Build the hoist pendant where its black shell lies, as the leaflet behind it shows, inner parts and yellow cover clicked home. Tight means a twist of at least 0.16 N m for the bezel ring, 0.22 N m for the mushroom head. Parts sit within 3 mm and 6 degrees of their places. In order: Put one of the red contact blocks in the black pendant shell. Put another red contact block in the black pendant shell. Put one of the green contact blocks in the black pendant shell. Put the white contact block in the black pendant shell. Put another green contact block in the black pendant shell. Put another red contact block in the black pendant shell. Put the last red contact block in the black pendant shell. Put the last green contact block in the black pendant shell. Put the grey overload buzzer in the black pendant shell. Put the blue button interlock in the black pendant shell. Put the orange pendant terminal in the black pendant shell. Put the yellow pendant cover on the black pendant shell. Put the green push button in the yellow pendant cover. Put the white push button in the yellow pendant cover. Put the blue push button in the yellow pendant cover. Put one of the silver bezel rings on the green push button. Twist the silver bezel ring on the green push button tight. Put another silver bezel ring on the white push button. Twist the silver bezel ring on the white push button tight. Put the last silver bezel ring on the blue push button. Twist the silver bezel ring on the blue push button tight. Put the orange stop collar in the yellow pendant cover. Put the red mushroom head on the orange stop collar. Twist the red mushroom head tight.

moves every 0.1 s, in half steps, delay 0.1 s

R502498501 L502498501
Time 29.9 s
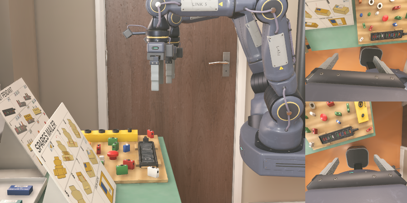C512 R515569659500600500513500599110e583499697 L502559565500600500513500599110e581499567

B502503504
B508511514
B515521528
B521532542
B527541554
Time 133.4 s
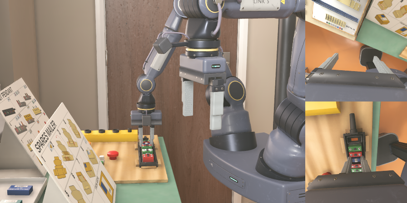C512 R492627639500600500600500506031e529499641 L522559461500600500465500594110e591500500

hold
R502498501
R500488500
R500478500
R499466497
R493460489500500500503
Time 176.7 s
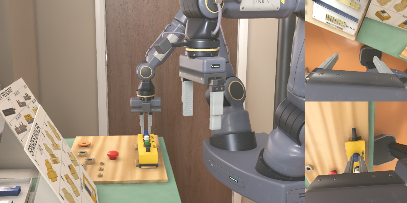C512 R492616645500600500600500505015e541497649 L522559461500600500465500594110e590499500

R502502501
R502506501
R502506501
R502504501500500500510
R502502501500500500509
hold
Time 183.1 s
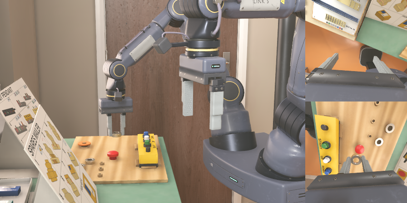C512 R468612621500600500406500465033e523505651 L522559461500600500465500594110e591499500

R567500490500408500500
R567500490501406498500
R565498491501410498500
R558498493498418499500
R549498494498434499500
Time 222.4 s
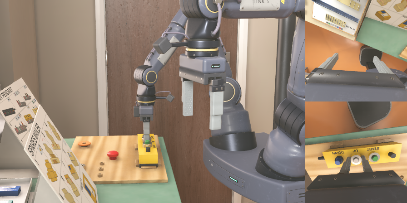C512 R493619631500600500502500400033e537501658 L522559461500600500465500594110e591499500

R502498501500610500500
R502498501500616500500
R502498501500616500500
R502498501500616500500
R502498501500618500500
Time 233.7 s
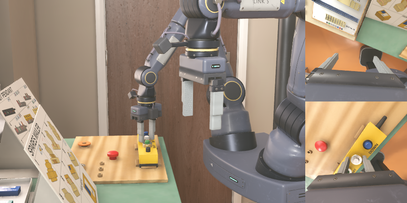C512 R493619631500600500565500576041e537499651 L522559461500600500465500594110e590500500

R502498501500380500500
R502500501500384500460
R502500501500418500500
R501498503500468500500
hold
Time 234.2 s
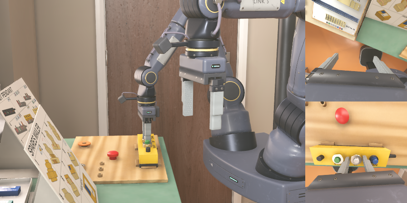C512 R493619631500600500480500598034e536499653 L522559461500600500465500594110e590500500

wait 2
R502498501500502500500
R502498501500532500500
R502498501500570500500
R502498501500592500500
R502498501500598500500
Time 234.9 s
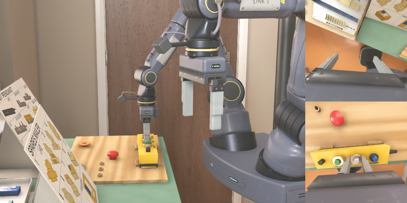C512 R493619631500600500503500600033e537499652 L522559461500600500465500594110e591500500

R502498501500598500500
R502498501500598500500
R502498501500598500500
R502498501500596500500
R502498501500596500500
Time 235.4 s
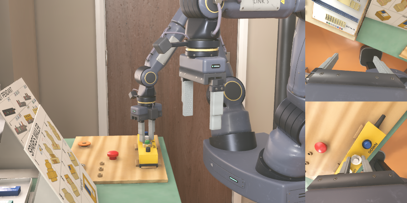C512 R493619631500600500581500559033e537498650 L522559461500600500465500594110e591500500

R502498501500594500500
R500498500500586500500
R500498500500576500500e498500499
R502498501500560500500
R502498501500544500500
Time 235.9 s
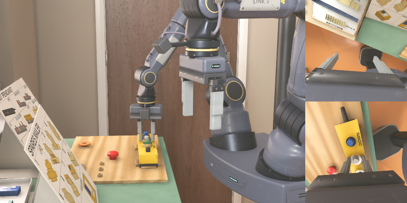C512 R493619631500600500598500482033e536498649 L522559461500600500465500594110e591499500

R502498501500530500500
R500498500500520500500
hold
hold
R500498500499502502510
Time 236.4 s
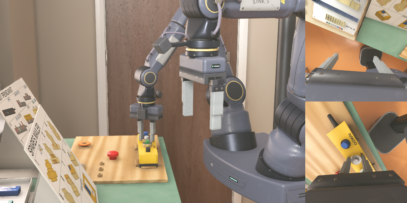C512 R493619631500600500591500459033e536498648 L522559461500600500465500594110e590499500

R500498500499502502508
hold
R500498500500502500500
hold
hold
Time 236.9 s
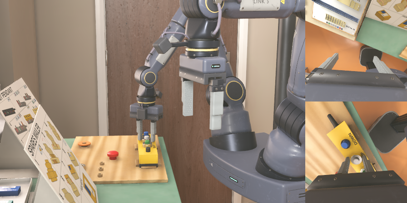C512 R492619631500600500591500458042e536498648 L522559461500600500465500594110e590499500

hold
R504490501
R502478501
R497468497500496500500
R490462492500488500500
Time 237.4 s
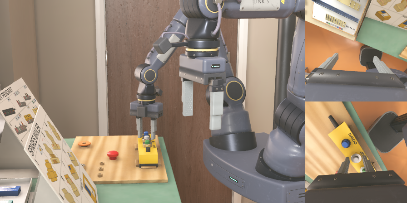C512 R493616631500600500591500458041e539497649 L522559461500600500465500594110e591499500

R473472482500472500500
R452488468500454500503
R429498449500434500500
R416500438500418500500
R403498432500406500500
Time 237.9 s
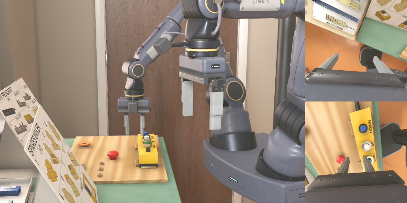C512 R480612622500600500600500498044e534498646 L522559461500600500465500594110e590500500

R401498431500404500500
R398500428499402502500
R398504428497402501500
R403516432498406499500
R411530439500414500500
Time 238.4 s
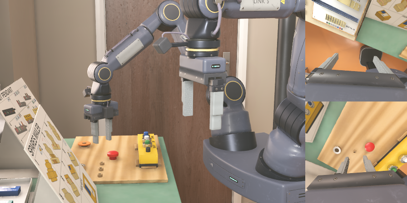C512 R453613603500600500564500576044e512509636 L522559461500600500465500594110e591499500

R432544453499432502500e432566476
R449550465499448502500e445562483
R471542481499470502500
R488528492499488502500
R498512499
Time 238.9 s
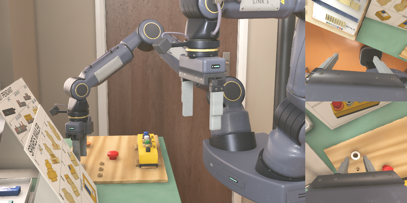C512 R439623593501600500522499597044e496525630 L522559461500600500465500594110e591500500

R501504503499500502500
hold
R502498501
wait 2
R502506501
R502514501
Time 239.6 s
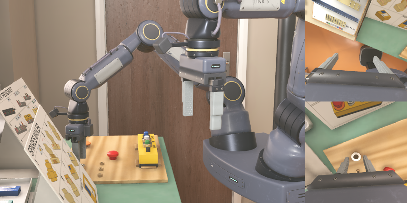C512 R438625593500600500521500598044e495525630 L522559461500600500465500594110e591500500

R502520501
R502520501
R502518501
R502514501
R502508501
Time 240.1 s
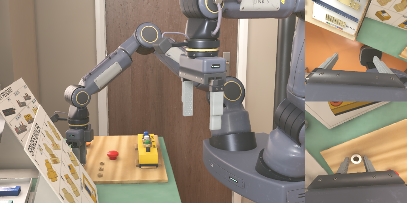C512 R438630593500600500521500598044e493528629 L522559461500600500465500594110e591500500

R502502501500500500460
R501500503500500500460
R501500503500500500460
hold
R502498501500500500490
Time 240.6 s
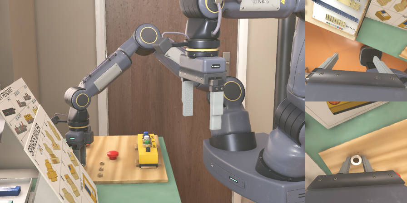C512 R438631593500600500521500598033e493528629 L522559461500600500465500594110e591499500

R502498501500500500490
R502496501500500500490
R504488501500496500500
R505476504500492500500
R514452514500480500500
R524432523500464500500
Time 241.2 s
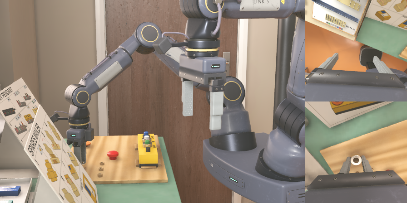C512 R439628593500600500517500599033e494527629 L522559461500600500465500594110e591500500

R537426534500442500500
R544434543500426500500
R550454550500416500500
R553474553500412500500
R555488554501408498500
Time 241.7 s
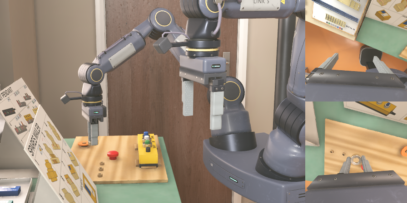C512 R450612604499600500457500590033e505515641 L522559461500600500465500594110e591500500

R555496554501406498500
R554500551500408500500
R555498554500408500500
R555498554500408500500e544486543
R553500553500408500500e545486539
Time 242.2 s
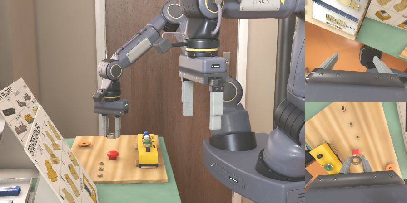C512 R464611618500600500403500526033e517510654 L522559461500600500465500594110e591500500

R555500554500408500500e548484532
R556498552500406500500
R554498551500408500500
R555498554500408500500
R555500554500408500500
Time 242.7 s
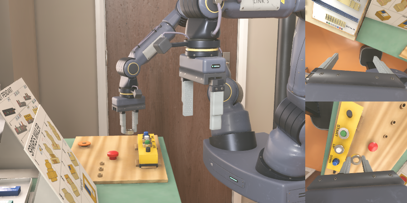C512 R478611632500600499417500444033e531505662 L522559461500600500465500593110e591499500

R554500551502408501500
R546498544502420501500
R540498537500434500500
R529500527501452498500
R519502517501468498500
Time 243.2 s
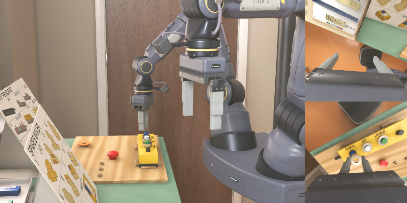C512 R491612644500600500474500403033e545500661 L522559461500600500465500594110e590499500

R509510510500484500500
R505520504
R502522501
R500518500
R500508500
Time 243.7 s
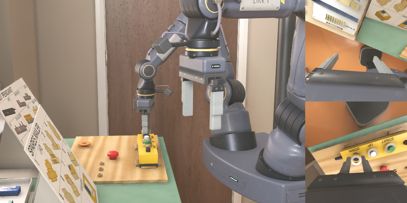C512 R492616645500600500484500401033e544500662 L522559461500600500465500594110e590499500

hold
hold
hold
R502500501
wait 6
R502502501
R504504501
R504506501
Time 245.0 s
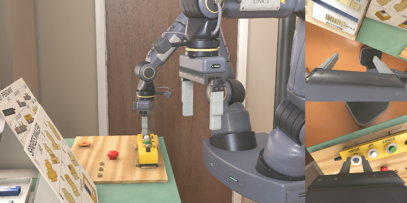C512 R492617645500600500484500401033e543501662 L522559461500600500465500594110e590499500

R502506501
R502506501
R502504501500508500500
R502502501500546500500
R500500500500588500500
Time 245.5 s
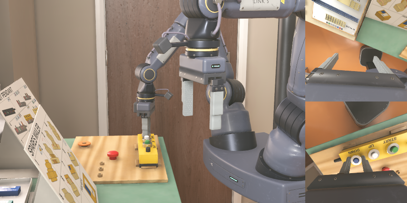C512 R492619645500600500478500402033e541501663 L522559461500600500465500594110e590499500

R500500500500610500500
R500500500500614500500
R500500500500614500500
R500500500500614500500
R499500502500614500500
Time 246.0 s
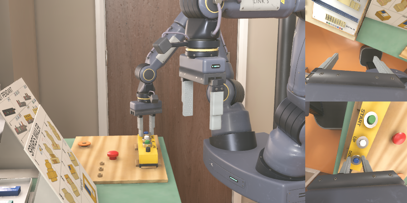C512 R492619645500600500406500466033e541501662 L522559461500600500465500594110e590499500

R499500502500614500500
R501500503500616500500
R501500503500616500500
R501500503500614500500
R501500503500614500500
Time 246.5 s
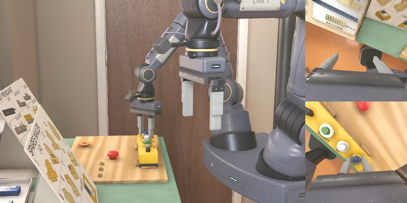C512 R492619645500600500424500565033e541500660 L522559461500600500465500593110e590499500

R501500503500614500500e499502502
R501500503500614500500
R501500503500614500500
R501500503500614500500
R501500503500614500500
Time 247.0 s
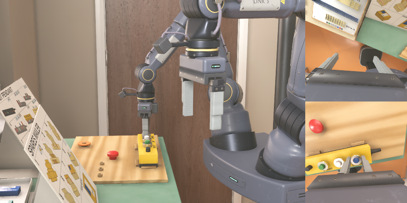C512 R492619646500600500518500598033e541500659 L522559461500600500465500594110e590499500

R501500503500614500500
R502500501500614500500
R502500501500616500500
R502500501500614500500
R502500501500614500500
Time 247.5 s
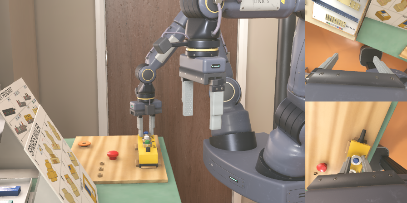C512 R492619646500600500594500533033e540500658 L522559461500600500465500594110e590499500

R502500501500614500500
R502500501500614500500
R502500501500614500500
R502500501500606500500
R502500501500568500500
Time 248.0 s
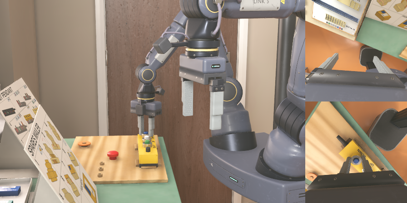C512 R492619646500600500576500435033e540499656 L522559461500600500465500594110e590499500

R502500501500526500500
hold
hold
R502500501500500500510
R502500501500500500508
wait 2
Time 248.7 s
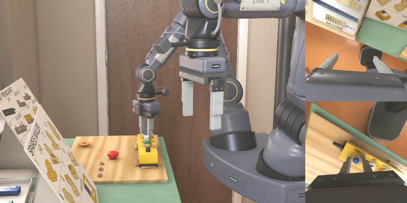C512 R492619646500600500561500421038e540499656 L522559461500600500465500594110e590499500

R502500501500492500500
R500498500500452500500
R500496500500410500500
R500496500500392500500
R502498501499388502500
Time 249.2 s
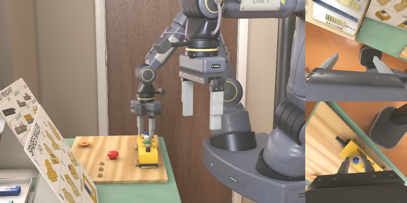C512 R492619646500600500584500446041e540499656 L522559461500600500465500594110e590499500

R502498501500384500500
R502498501500386500500e500504511
R502500501500384500500
R502500501500388500500
R502500501500384500500
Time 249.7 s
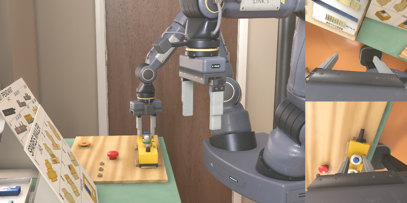C512 R492619646500600500589500546041e541500658 L522559461500600500465500594110e590499500

R502498501500384500500
R502498501500388500500
R502498501500386500500
R502500501500386500500
R502500501500386500500
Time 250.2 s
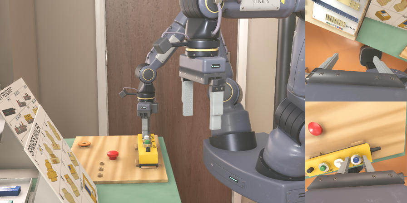C512 R492618646500600500503500600041e541500659 L522559461500600500465500594110e590499500

R502500501500384500500
R502498501500386500500
R500498500500386500500
R500498500499386502500
R502500501499384502500
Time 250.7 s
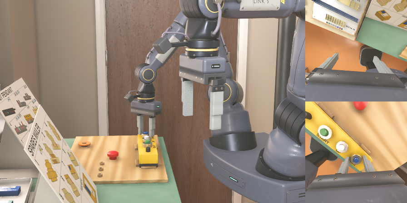C512 R492619645500600500415500553041e541500660 L522559461500600500465500594110e590499500

R502500501500384500500
R502498501500386500500
R502498501500388500500e502504511
R502498501500384500500
R501500503500386500500
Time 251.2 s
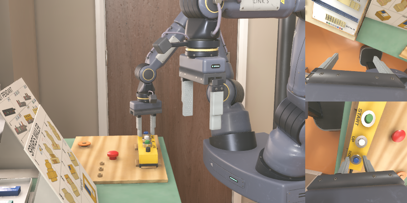C512 R492618645500600500413500451041e541501662 L522559461500600500465500594110e590499500

R502500501499384502500
R502500501499396502460
R502498501500434500500
R502498501500474500500
hold
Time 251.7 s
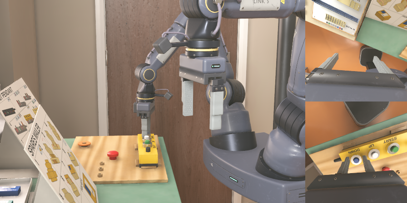C512 R492619646500600500485500401040e541502663 L522559461500600500465500594110e590499500

hold
hold
R502500501500508500500
R502500501500548500500
R502500501500592500500
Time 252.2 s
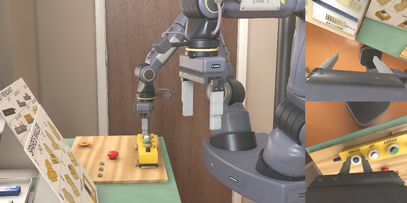C512 R492619646500600500481500402033e541501663 L522559461500600500465500594110e590499500

R502500501500612500500
R502500501500618500500
R502500501500616500500
R502500501500616500500
R502500501500618500500
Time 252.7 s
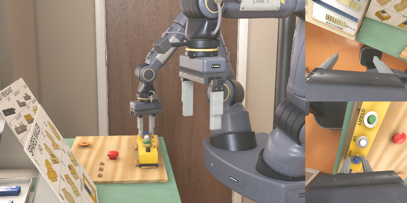C512 R492619646500600500406500466033e541501661 L522559461500600500465500594110e590499500

R502500501500616500500
R502500501500618500500
R502500501500618500500
R502500501500618500500
R502500501500616500500
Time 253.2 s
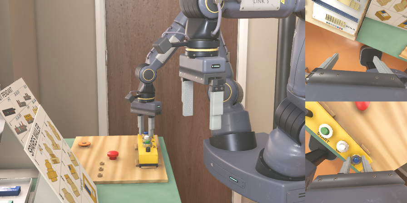C512 R492619646500600500426500567033e541500660 L522559461500600500465500594110e590499500

R502500501500616500500
R502500501500618500500e499502502
R502500501500616500500
R502500501500616500500
R502500501500618500500
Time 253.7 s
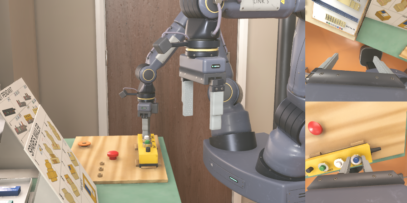C512 R492619646500600500512500599033e541500659 L522559461500600500465500594110e590500500

R502500501500618500500
R502500501500618500500
R502500501500616500500
R502500501500618500500
R502500501500618500500
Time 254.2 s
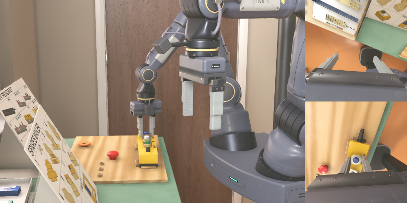C512 R492619646500600500596500527033e540500658 L522559461500600500465500594110e590499500

R502500501500620500500
R502500501500618500500
R502500501500616500500
R502500501500610500500
R502500501499570502500
